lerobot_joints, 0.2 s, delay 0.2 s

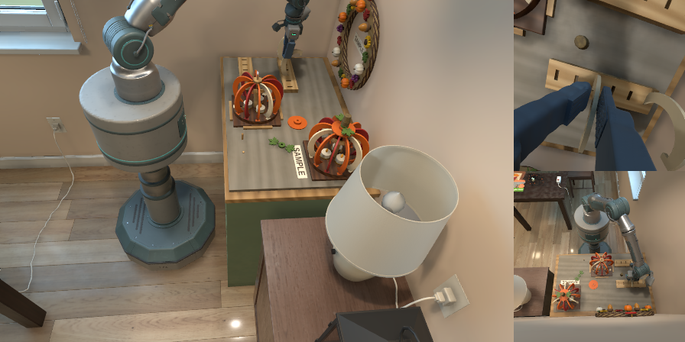R joints -28 50 78 1 53 26, 603 309 958, -4 0 -100, -1 100 0, 13. Torso joints 254. Base. Camera 321 -987 1755, 10 63 -77, 99 -8 6
{"j1.pos": -27.9, "j2.pos": 50.0, "j3.pos": 78.3, "j4.pos": 1.5, "j5.pos": 53.5, "j6.pos": 26.4, "grip.pos": 14, "t1.pos": 254.1, "forward.pos": 0.0, "left.pos": 0.0, "turn_left.pos": 0.0}

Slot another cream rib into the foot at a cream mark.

{"j1.pos": -27.8, "j2.pos": 50.1, "j3.pos": 78.2, "j4.pos": 1.4, "j5.pos": 53.5, "j6.pos": 26.3, "grip.pos": 0, "t1.pos": 254.1, "forward.pos": 0.0, "left.pos": 0.0, "turn_left.pos": 0.0}
